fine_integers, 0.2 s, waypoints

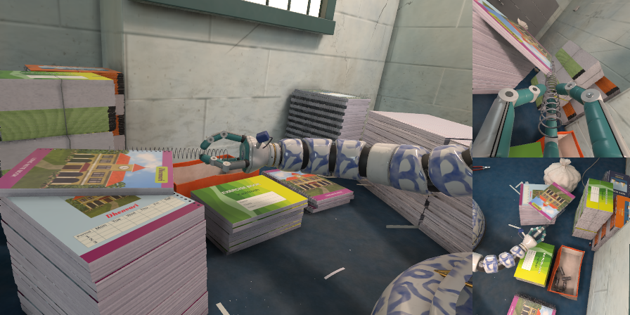R 715 103 243, 44 90 0, 87 -42 25, 19, tips 0 -18 145, 15 8 146, -15 9 145. Camera 140 490 480, 73 -61 -33, -61 -78 9
71526,10291,24337,-14601,-11917,-17057,1899,0,-1774,14508,1522,814,14599,-1519,864,14539

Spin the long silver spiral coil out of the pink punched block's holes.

71486,10166,24357,-12084,-16877,-20392,383,0,-966,14201,120,120,13801,-224,165,13844
